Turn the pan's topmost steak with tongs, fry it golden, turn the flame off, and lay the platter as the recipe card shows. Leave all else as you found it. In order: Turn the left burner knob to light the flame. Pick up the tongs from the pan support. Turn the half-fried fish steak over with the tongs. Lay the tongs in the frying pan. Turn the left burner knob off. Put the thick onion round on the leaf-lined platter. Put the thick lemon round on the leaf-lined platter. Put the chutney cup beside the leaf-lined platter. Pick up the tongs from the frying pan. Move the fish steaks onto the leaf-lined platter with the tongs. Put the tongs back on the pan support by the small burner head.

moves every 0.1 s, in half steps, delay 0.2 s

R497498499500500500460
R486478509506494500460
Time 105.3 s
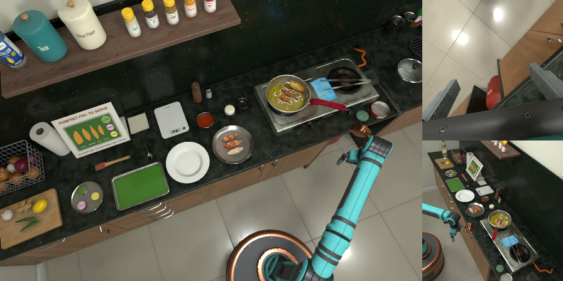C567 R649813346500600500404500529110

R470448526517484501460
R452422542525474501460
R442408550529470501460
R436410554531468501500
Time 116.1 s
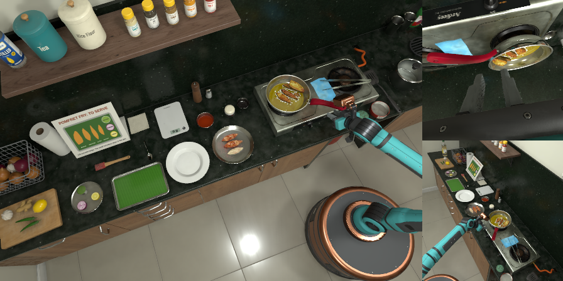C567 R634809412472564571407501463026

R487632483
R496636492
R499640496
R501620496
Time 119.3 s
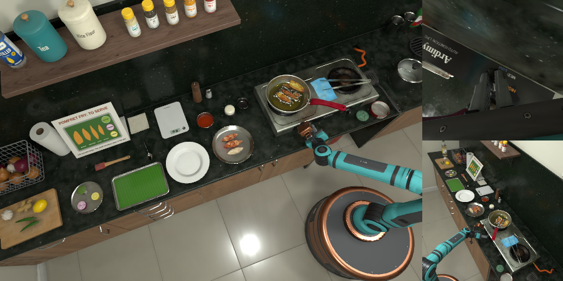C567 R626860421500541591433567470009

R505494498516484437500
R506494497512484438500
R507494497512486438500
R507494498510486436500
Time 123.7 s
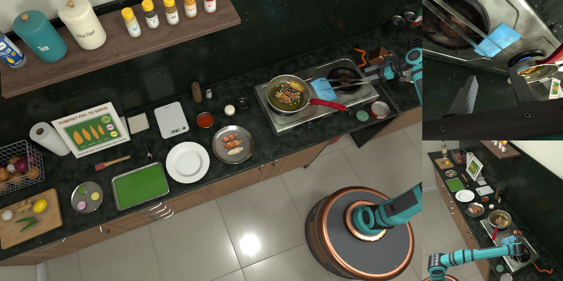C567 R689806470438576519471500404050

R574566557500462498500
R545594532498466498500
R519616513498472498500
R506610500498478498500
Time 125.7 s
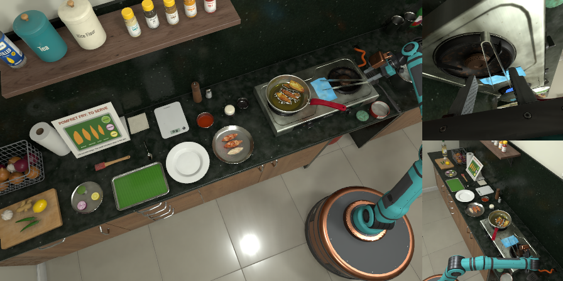C567 R702833483436577495507500400050

R440540492
R456538493
R470532496502502502500
R484522497
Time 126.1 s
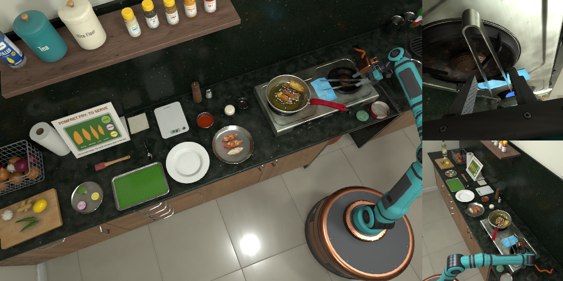C567 R690841482436577495507500400050

hold
R498502498500500500500
hold
R500498498500500498471
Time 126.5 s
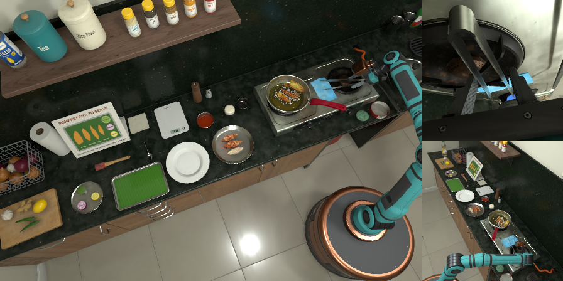C567 R687845482435576496507500400050

hold
hold
hold
hold
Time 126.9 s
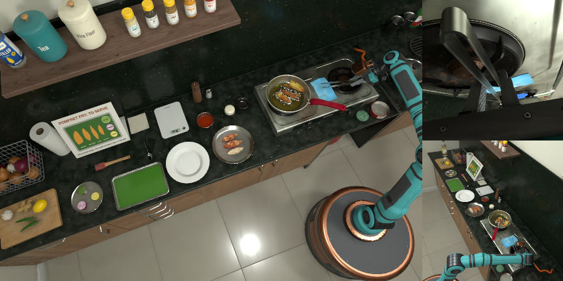C567 R687845482436577496507500400021

hold
hold
hold
R500496496
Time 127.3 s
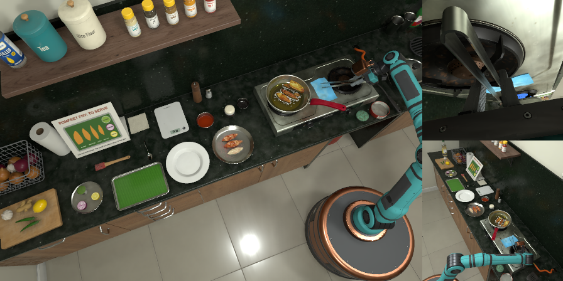C567 R687845482436577496507500400021

hold
hold
R500472498
R500450498
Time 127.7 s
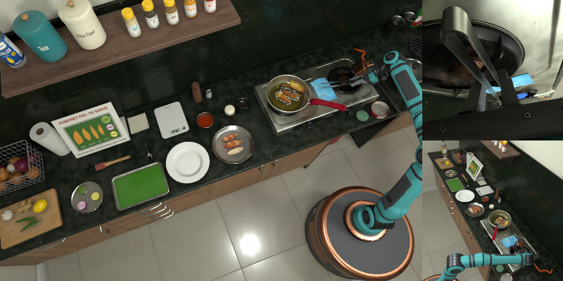C567 R687845482436577496507500400021

R500428498
R500422498
R498416498
R498410498
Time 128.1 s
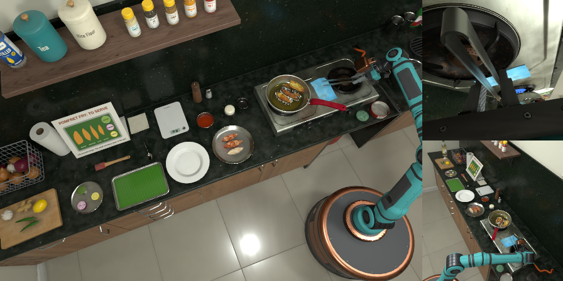C567 R687837482436577496507500400021

R498396498
R498388498
R492384493500502500500
R481388489500506498500
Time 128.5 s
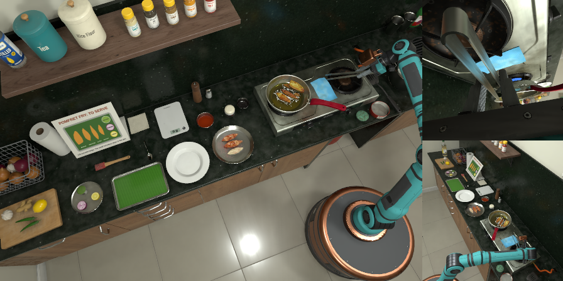C567 R687822482436577496507500400021

R459404477498512494500
R438422469498518492500
R414446457498524488500
R396462451498528484500
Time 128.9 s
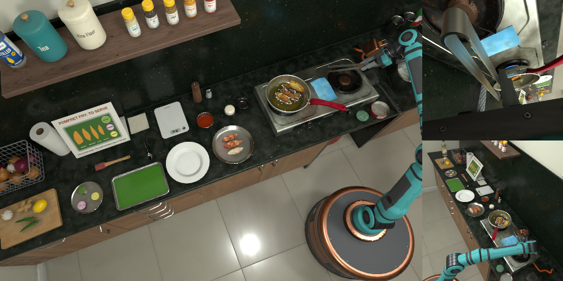C567 R684805480438578498502499400021

R389470447498530482500
R386474446499532482500
R387478444498534482500
R386482443499534482509
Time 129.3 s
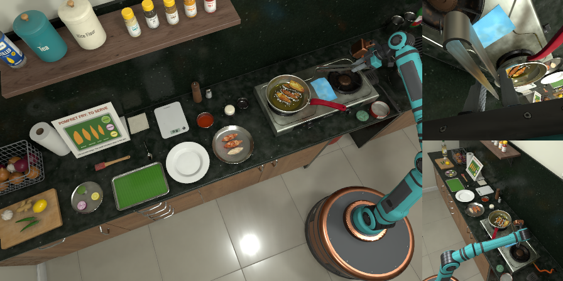C567 R667799472446584506487498401021

R386492445496534480500
R386502446495536481500
R388516446494538481500
R395526448494538483500
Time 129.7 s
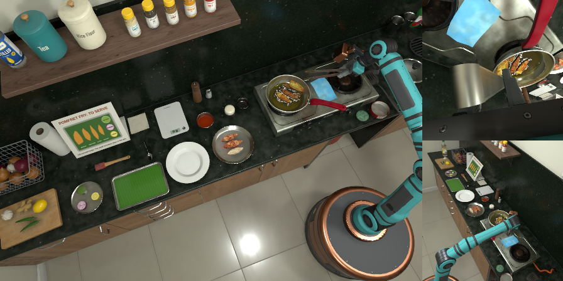C567 R648797463458590514467499406031

R425520464495526489500
R460510480497514495500
hold
hold
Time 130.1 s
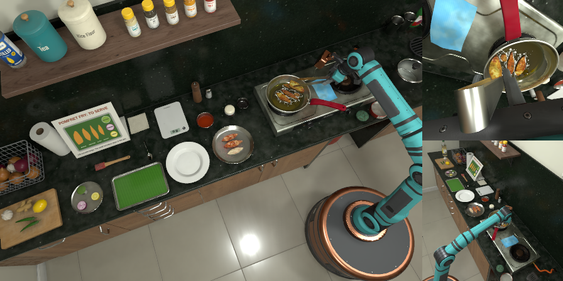C567 R631801456470594518449500414031

hold
hold
hold
hold
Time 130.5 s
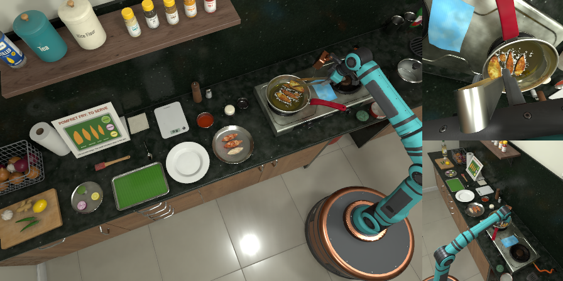C567 R631801456470594518449500414031

R504498500
hold
hold
R503496498
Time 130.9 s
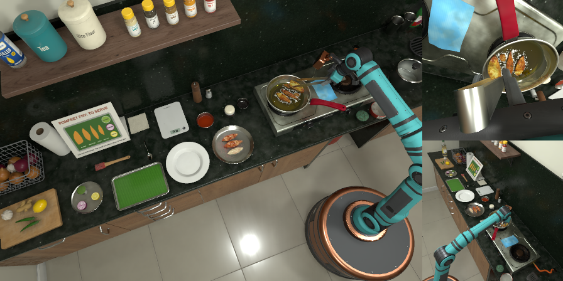C567 R631801456470594518449500414031

hold
hold
R502518503501504502500
R501536509501506502500
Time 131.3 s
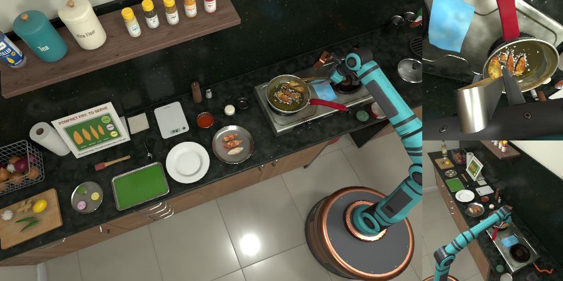C567 R631801456470594518449500414031

R499546510
R499540506
R498530497
R499522491
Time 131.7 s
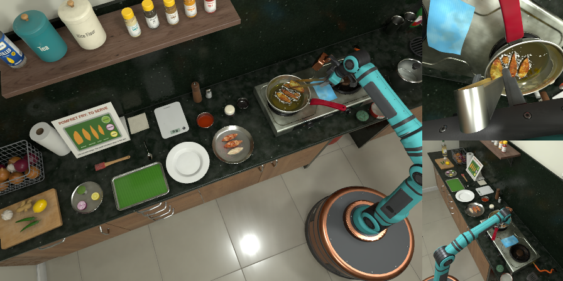C567 R631807457470594519447500415031

R499514491
hold
hold
hold
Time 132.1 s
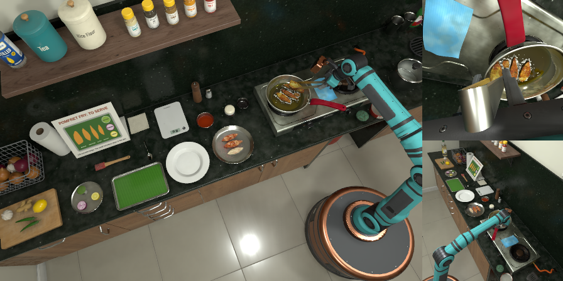C567 R630811457470594519446500416031

hold
R503496498503500501490
R502496499503500501490
R502496496501500502490
